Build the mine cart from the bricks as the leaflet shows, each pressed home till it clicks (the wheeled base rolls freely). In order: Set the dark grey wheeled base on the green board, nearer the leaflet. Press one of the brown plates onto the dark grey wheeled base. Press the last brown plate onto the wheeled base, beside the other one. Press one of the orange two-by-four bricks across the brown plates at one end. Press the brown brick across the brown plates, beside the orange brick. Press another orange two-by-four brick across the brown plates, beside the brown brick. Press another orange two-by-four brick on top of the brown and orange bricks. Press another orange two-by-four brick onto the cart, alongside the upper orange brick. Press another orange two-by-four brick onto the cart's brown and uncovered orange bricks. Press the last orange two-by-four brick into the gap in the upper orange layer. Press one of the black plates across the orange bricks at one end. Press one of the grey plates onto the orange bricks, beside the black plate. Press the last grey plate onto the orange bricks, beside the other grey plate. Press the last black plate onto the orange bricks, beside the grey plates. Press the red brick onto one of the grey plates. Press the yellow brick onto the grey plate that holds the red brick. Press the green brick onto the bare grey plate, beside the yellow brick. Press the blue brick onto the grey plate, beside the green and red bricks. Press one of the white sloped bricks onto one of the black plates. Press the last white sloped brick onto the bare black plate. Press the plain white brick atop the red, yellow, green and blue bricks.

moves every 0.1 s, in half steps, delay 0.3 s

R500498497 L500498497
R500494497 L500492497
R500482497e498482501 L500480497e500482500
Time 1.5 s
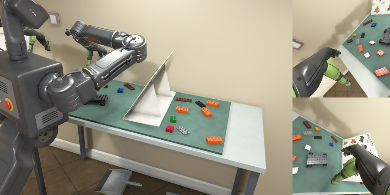C527 R439614546500600500558500581096t515488623i521606624m504606625r487607622l472604602e490572484 L353610586500600500442500419096t515512623i521394624m504394625r487393622l472396602e277577524

R500464497e498466501 L503464497e500464500
R502452499e498456501 L503452497e500458500
R503448497e497454500 L500448497e500460503
R500450497e498454501 L500450497e500458500
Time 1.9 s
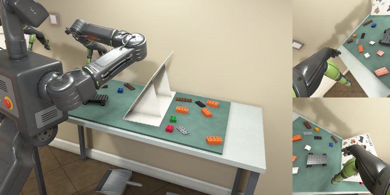C527 R439609546500600500558500581096t515488623i521606624m504606625r487607622l472604602e490568484 L353606586501600500442500419096t515512623i521394624m504394625r487393622l472396602e277573524

R500456497e498458501 L500454497e500456500
R500458497e498458501 L500454497e500458500
R500458497e498458501 L500456497e500458500
R500458497e498460501 L502460496e499458498
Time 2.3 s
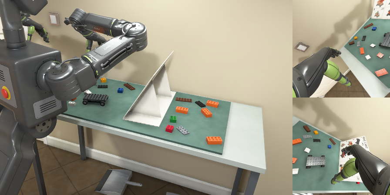C527 R439599546500600500558500581096t515488623i521606624m504606625r487607622l472604602e490558484 L353595586500600500442500419096t515512623i521394624m504394625r487393622l472396602e277564524

R499468496e500466503 L502468496e499458496
R501482494e500478503 L500482497e499472496
hold
R500498497
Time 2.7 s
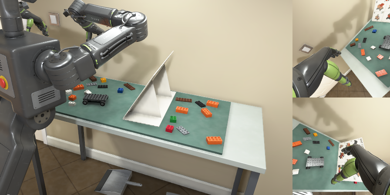C527 R439591546500600500558500581096t515488623i521606624m504606625r487607622l472604602e490551484 L353588586501600500442500419096t515512623i521394624m504394625r487393622l472396602e277557524

hold
hold
hold
Lm500503500
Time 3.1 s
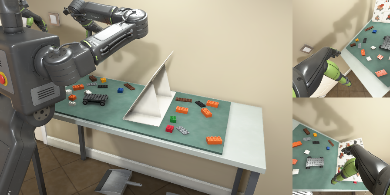C527 R439590546500600500558500581096t515488623i521606624m504606625r487607622l472604602e490549484 L353587586500600499442500419096t515512623i521394624m504394625r487393622l472396602e277553524

Li498500500m500520498r500513502l500503502
Li496500500m500547483r501546492l502524507
Li495500500m502556459r502561468l506556494
Lm502540454r502551450l507561465
Li498500500m502516466r501521456l504539454
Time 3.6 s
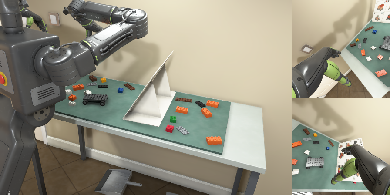C527 R439590546500600500558500581096t515488623i521606624m504606625r487607622l472604602e490549484 L353587586500600500442500419092t515512623i519394624m504417622r488411623l472402606e277553524

Lr501505475l502511464
Ll500500488
Lr501500495l501500497
Rm500497500 Lr500500498l501500498
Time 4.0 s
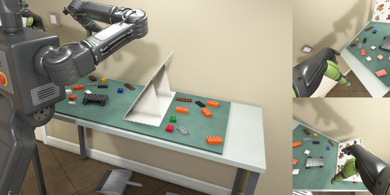C527 R439590546500600500558500581096t515488623i521606624m504606625r487607622l472604602e490549484 L353587586500600500442500419072t515512623i516395624m506456575r489459571l478462565e277553524

Ri498500500m500480498r500487501l500497502
Ri496500500m501453483r500460494l502476507
Ri495500500m502444459r502439468l506444494
Rm502460454r503448451l507439465 Ll500499499
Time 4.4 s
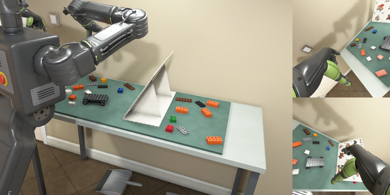C527 R439590546500600500558500581096t515488623i521606624m504604625r487606622l472604602e490549484 L353587586500600500442500419072t515512623i516395624m506456574r490460566l479462562e277553524

Ri498500500m501484466r502475452l505461454
Rr501495473l502489464
Rl500500487
Rl501500497
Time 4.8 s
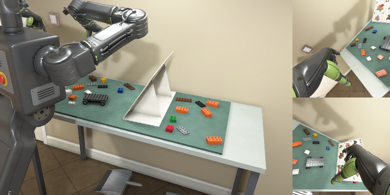C527 R439590546500600500558500581072t515488623i516604624m506545583r490541584l478541585e490549484 L353587586500600500442500419072t515512623i516395624m506456574r490460566l479461560e277553524

R500500497501500502500r500500499l501500498
R498502494499502506500
R497506490498504514500e509508495
R494512487496506524500e516508487
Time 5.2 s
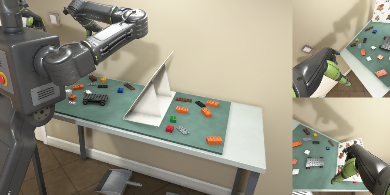C527 R439590546499600500558500581072t515488623i516605624m506544575r490540567l479538562e490549484 L353587586500600500442500419072t515512623i516395624m506456574r490460566l479461560e277553524

R492516483495510532500l500501499e520512484
R487516480493514542500e525520480 L502496496
R483514475490518549500e531526475
R479512473489522557500e535526467
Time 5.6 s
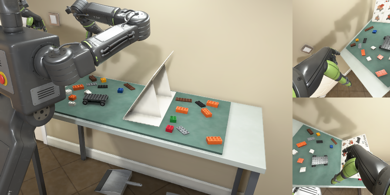C527 R437592544486599498560510579072t515488623i516605624m506544574r490540566l479538561e492550482 L353587586500600500442500419072t515512623i516395624m506456574r490460566l479461560e277553524

R476504470486528565500e537532463
R476494470482534573500e539538456
R479482471480540580500e538540449
R484468474475544587500e539542440
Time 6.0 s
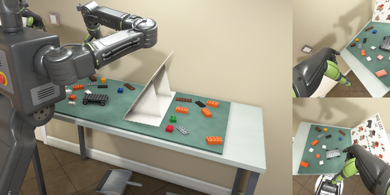C527 R430595539442582496561546565072t515488623i516605624m506544574r490540566l479539560e501557474 L353587586501600499442500419072t515512623i516395624m506456574r490460566l479461560e277553524

R495454478470550591500e537538432
R509444485464556596500e534542427
R528434493459560599500e530544419
R552430502454564603500e527542412
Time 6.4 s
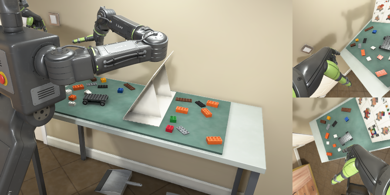C527 R425588535408539509539583539072t515488623i516605624m506544574r490540566l479539560e508564464 L353587586501600499442500419072t515512623i516395624m506456574r490460566l479461560e277553524

R578432504451566608500e521536404
R603440507448566611500e512532403
R629456507446566612500e505530401
R649472501448568614500e499522393
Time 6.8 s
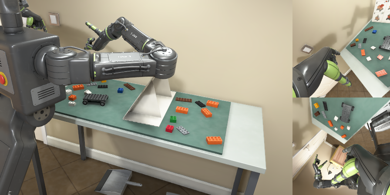C527 R437570537424471558465594501072t515488623i516605624m506544574r490540566l479539560e516574441 L353587586501600500442500419072t515512623i516395624m506456574r490460566l479461560e277553524

R662496491447568617500
R669520477450568617500
R668542460455568613500
R660560441459568612500
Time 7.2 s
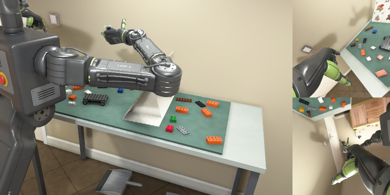C527 R472564539497468595406532508072t515488623i516605624m506544574r490540566l479539560e515579419 L353587586500600500442500419072t515512623i516395624m506456574r490460566l479461560e277553524

R646574424462570610500
R630584406466572604500
R607588394471570598500
R585588386474570590500
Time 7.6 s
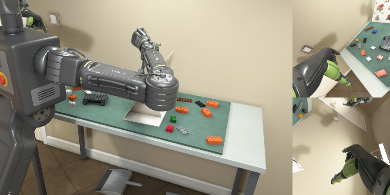C527 R510579527551524582426463557072t515488623i516605624m506544574r490540566l479539560e509577398 L353586585500600500442500419072t515512623i516395624m506456574r490460566l479461560e277553524

R563584380477570580500e458462441
R543578378479570573500e460460450
R527568381481566566500e461460457
R514558389484560557500e463464463
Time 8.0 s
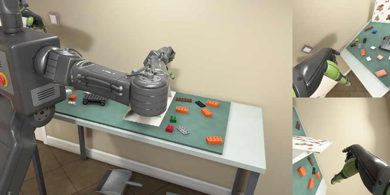C527 R530601500550575543499450587072t515488623i516605624m506544574r490540566l479539560e500570382 L353586585500600500442500419072t515512623i516395624m506456574r490460566l479461560e277553524

R501546399485556548500e467466472
R491536409484550541500
R489528422486544534500
R487520436488538527500
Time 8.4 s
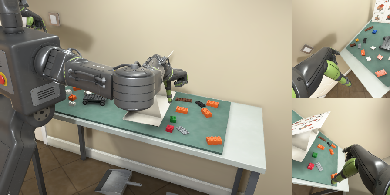C527 R533614477527595517552471580072t515488623i516605624m506544574r490540566l479539560e494564375 L353586585500600500442500419072t515512623i516395624m506456574r490460566l479461560e277553524

R487516449491530520500
R490510462493520513500
R492504478495512509500
R498500491
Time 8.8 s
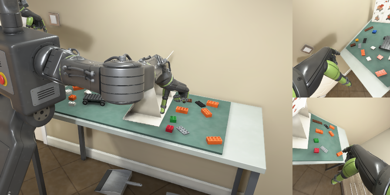C527 R529621460506600503580494560072t515488623i516605624m506544574r490540566l479539560e488558371 L353586585500600500442500419072t515512623i516395624m506456574r490460566l479461560e277553524

hold
R501500502500500500500
hold
Rt500501500i500499500
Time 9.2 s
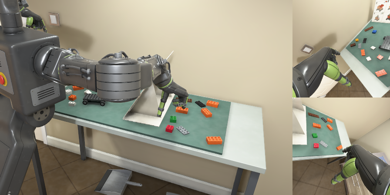C527 R528622455500600500584500554072t515488623i516605624m506544574r490540566l479539560e486556370 L353586585500600500442500419072t515512623i516395624m506456574r490460566l479461560e277553524

R503498507502502499500t500512501i500489501 L503506500
R511498520503506497500t500511501 L510516500
R520498538506512498500t500513499i499485495 L520532499
R529500556510518500500t500511494i499486488 L528550500
R540500576512526498500t500513486i501485483 L538566500
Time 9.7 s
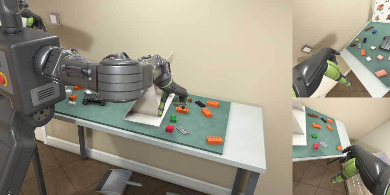C527 R528622457500600501585499552062t515494624i516599625m506544574r490540566l479539560e487557370 L354587585501600500442500419072t515512623i516395624m506456574r490460566l479461560e277553524

R548500589514530499500t501512484i502489487 L547578501
R551498595516532497500t501511488i502490494 L551588500
R549498596517532499500t501513494i501490499 L552590497
R549496596517532499500i500495500 L550588496
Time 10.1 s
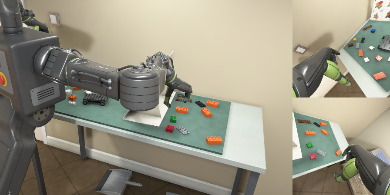C527 R535622471502600508592495538036t515511615i516579611m506544574r490540566l479539560e497565379 L361600585500600500442500419072t515512623i516395624m506456574r490460566l479461560e278555528

R549496596516532500500t501509499i500495500 L549588497
R548498595517532502500t500499499i500498499 L549588497503500500500
R549498594520532502500t500503498i501491496m501500497r500500498l500500498 L549590497
R548498589518530503500t500500501i500497500m501500500r500500501l500500499e510528605 L546584497
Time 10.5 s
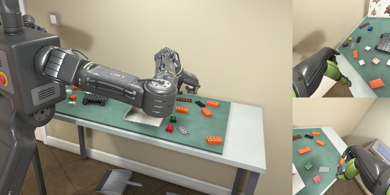C527 R547621493505598520599493513017t517524606i517569608m506544574r490540566l479539560e510581399 L372620584500600499442500419072t515512623i516395624m506456574r490460566l479461560e283567540

R545498585515528503500t500502501i500499501m500500501r500500501l500500501e503516600 L542574495
R538498572514524502500t500501500i500499501m500500501r500500501l500500501 L533562494
R529500556512518503500t501509496i502491496m500500498r500500498l500500498 L525552496
R522502537508512501500t501500500i500500501m500500501r500500499l501500500 L516538497
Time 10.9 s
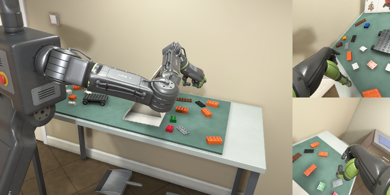C527 R558621514507595531599497489012t517527606i518564606m507544573r490540566l479539559e514591424 L383639584500600500442500419072t515512623i516395624m506456574r490460566l479461560e292587548

R512506518506508501500t500499501i499503501m500500501r500500501 L509522495
R505506506r500500501l500500501 L503510497
R501502502502502499500t500499501
L499500498
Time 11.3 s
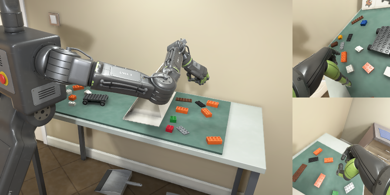C527 R564622526509593536597500477007t518531605i518561606m506544574r490540565l479539559e513593440 L389650584500600500442500419072t515512623i516395624m506456574r490460566l479461560e297598550

hold
L499498498
hold
hold
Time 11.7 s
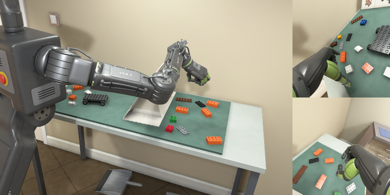C527 R564623527510592537597500475011t517528607i518565607m506544574r490540566l478539559e513594441 L389651584500600500442500419072t515512623i516395624m506456574r490460566l479461560e298599550

hold
hold
R497496497 L497496497
R497494497
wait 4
L499496498
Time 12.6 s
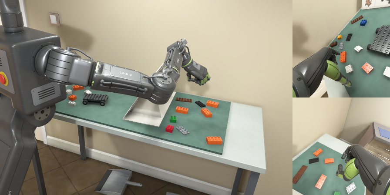C527 R564623527510592537597500475011t517528607i518565607m506544574r490540566l478539559e513593441 L389651583500600500442500419072t515512623i516395624m506456574r490460566l479461560e298599550

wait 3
R502502490497496500500 L509500492498496501500t500489501i499511501
R508510481496492498500 L521502488498490501500
R513518469490486498500 L538506480500484500500t500493501i500508501
R519526459486480496500 L554508472500480500500t500495500i500504500e567560516
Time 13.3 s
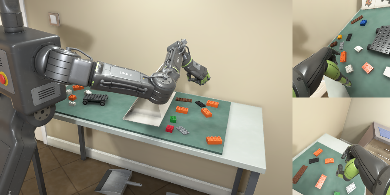C527 R564623527510592537597500475011t517528607i518565607m506544574r490540566l478539559e513593441 L389650583500600500442500419072t515512623i516395624m506456574r490460566l479461560e298599550

R524534450483474495500 L571510464500474500500t500493501i500508501m500500499r500500499l500500499e592572516
R529538443481470495500 L583510457500468500500t500497500i500502500m500501500e614578511
R529540441480468498500 L588512453501466502500t500492501i500508501m500500499
R528540439480468498500 L586512454501468502500t500501500i500497500m500500501
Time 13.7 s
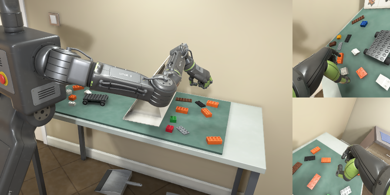C527 R568628519508595530599496488011t517528607i518565607m506544574r490540566l478539559e514594433 L399652579500600499453499412055t515501624i515407625m506456574r490460566l479461560e313613553

R528540439480468498500 L579512457500470500500r500500501
R528538442480468501500 L570512462500474500500t500504499
R523536446481470502500 L555512469500478500500
R522532451484472500500 L539510479502484499500
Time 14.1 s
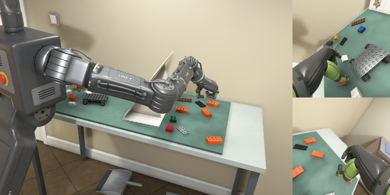C527 R574637508505598519599493510011t517528607i518565607m506544574r490540566l478539559e514593425 L416655570500600500474500404046t515495625i515412626m506456574r490460566l478461559e334624553

R519528459487476500500 L523512487502490499500m500500499
R512524467490482503500 L511510494
R507518479494488502500 L503506497500498500500
R502514490497494500500
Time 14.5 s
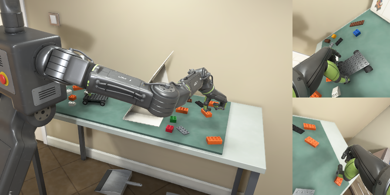C527 R580646495501600506594497534011t517528607i518565607m506544574r490540566l478539559e513593419 L429658563500600500491500400052t515499624i515408626m506456575r490460566l479461559e353630548

R499508496
hold
hold
hold
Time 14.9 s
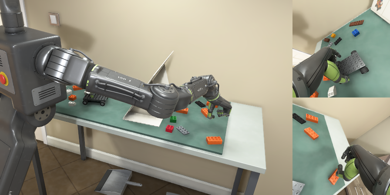C527 R582651490500600501590500543011t517528607i518565607m506544574r490540566l478539559e513593418 L431659563500600500493500400052t515499624i515408626m506456574r490460566l479461559e355631547

hold
hold
R496494501 L496500501
Le498494507
R496496501
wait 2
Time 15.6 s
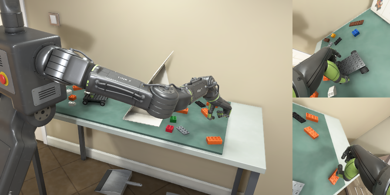C527 R582651490500600501590500543011t517528607i518565607m506544574r490540566l478539559e513593418 L431659563500600500493500400052t515499624i515408626m506456574r490460566l479461559e355631548

hold
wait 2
L500504497499502498500
L505510496499504498500
L505518496
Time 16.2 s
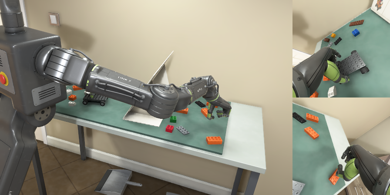C527 R582651490500600501590500543011t517528607i518565607m506544574r490540566l478539559e513593418 L431659563500600500493500400052t515499624i515408626m506456574r490460566l479461559e355630548

L503522497500502500500
L500520497
L499516498
L497512500
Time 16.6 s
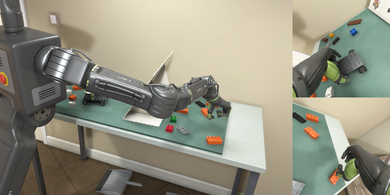C527 R582651490500600501590500543011t517528607i518565607m506544574r490540566l478539559e513593418 L432663562500600499491499400052t515499624i515408626m506456574r490460566l479461559e354631547

L497506500
hold
hold
hold
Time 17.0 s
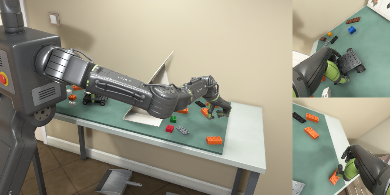C527 R582651490500600501590500543011t517528607i518565607m506544574r490540566l478539559e513593418 L432666562500600500491500400052t515499624i515408626m506456574r490460566l479461559e354632546

Lt500495497i500507493
Lt500494495i500510488
Lt500494493i500506492
Lt500496494i500496503
Lt500497499i500501501
Lt500493501i501508498m500500498r500499498l500500499
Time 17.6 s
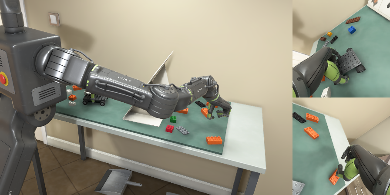C527 R582651490500600501590500543011t517528607i518565607m506544574r490540566l478539559e513593418 L432666562500600500491500400042t515494621i515417617m506456574r490460566l479461559e354632546

Lt500489500i501514494m500500497r500500497l501500497
Lt500487499i501512497m500500497
Li501510498m500500497r500500497
Lt501488499m500500497r500500497l501499498
